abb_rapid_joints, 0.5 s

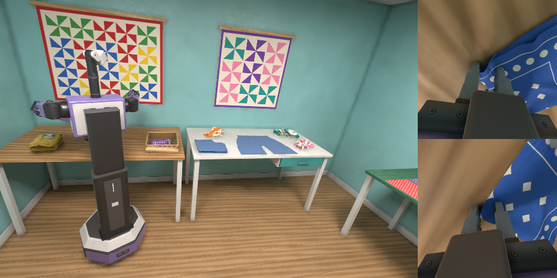R joints 97 25 37 124 39 55 171, 317 -114 15, 11 3 -99, 95 30 12, 27. L joints 83 19 58 102 55 61 -85, 388 11 15, 4 -11 -99, 34 -93 12, 27. Torso joints 837. Base. Camera -1505 260 881, 70 -59 -39, -61 -79 9
T_ROB_R: MoveAbsJ [96.8,24.9,37.4,124.4,38.5,55.1,171.5], vmax, fine, tool0;
T_ROB_R: g_MoveTo 26.8;
T_ROB_L: MoveAbsJ [82.8,18.9,58.4,101.7,55.2,61.1,-85.4], vmax, fine, tool0;
T_ROB_L: g_MoveTo 27.4;
Set_torso [836.8];
Set_base [0.0,0.0,0.0];

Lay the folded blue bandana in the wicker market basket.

T_ROB_R: MoveAbsJ [96.5,25.0,37.7,123.2,38.0,54.4,171.3], vmax, fine, tool0;
T_ROB_R: g_MoveTo 16.9;
T_ROB_L: MoveAbsJ [83.4,13.2,58.2,96.1,59.9,66.5,-89.5], vmax, fine, tool0;
T_ROB_L: g_MoveTo 20.5;
Set_base [0.1,0.0,0.0];
